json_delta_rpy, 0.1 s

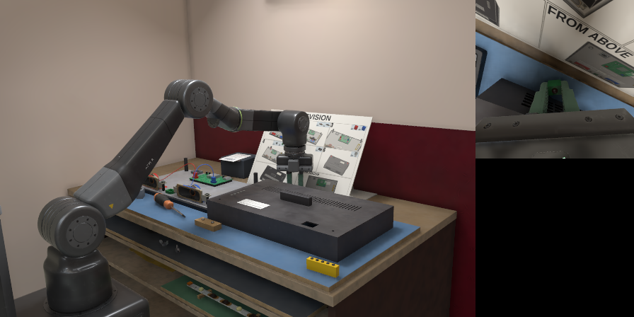R 757 -96 38, 0 0 -100, 52 -85 0, 21. Base. Camera -351 -972 482, 68 70 -23, 71 -71 -4

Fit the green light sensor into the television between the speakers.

{"arm": {"position": {"x": -0.4, "y": 0.1, "z": 11.4}, "grip": 0.00}}
